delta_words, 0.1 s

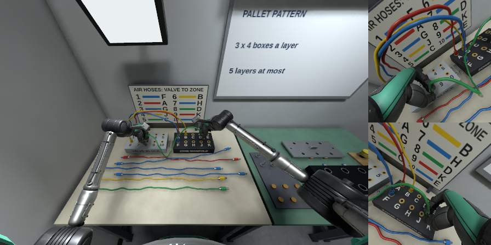R 103 493 464, -13 99 -2, -6 1 100, 8, tips 16 34 125, 24 56 126, 6 58 125, -10 43 56, -22 42 51. L -204 487 422, 11 99 -2, -6 -1 -100, 7, tips 15 -34 125, 24 -55 126, 6 -58 126, -10 -43 56, -22 -42 51. Base. Head 0 40. Camera 616, 0 65 76, 100 0 0

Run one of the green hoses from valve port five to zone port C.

R left 26 down 7 away 8 tipleft 8 close 8t500511496i499494498m500495498r500500500l501499501 L right 42 down 1 away 11 tipnear 1 tipright 9 close 7t501486496i498507498m500508497r500500500l500500500 B500500500
